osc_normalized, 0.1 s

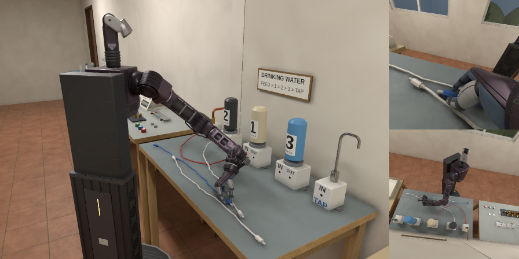R -78 -542 13, -41 -34 -85, -64 77 0, 4, tips 11 28 104, 13 50 105, 6 38 53, -8 36 47, -18 35 43. Base. Camera -1042 -718 636, 90 29 -32, 30 -95 -1

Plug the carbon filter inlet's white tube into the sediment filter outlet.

[0.000, 0.000, 0.000, 0.000, 0.000, 0.000, 0.85, -0.002, -0.045, 0.013, -0.005, 0.053, 0.011, 0.000, 0.000, 0.000, 0.000, 0.001, 0.019, 0.003, -0.006, 0.010, 0.000, 0.000, 0.000]
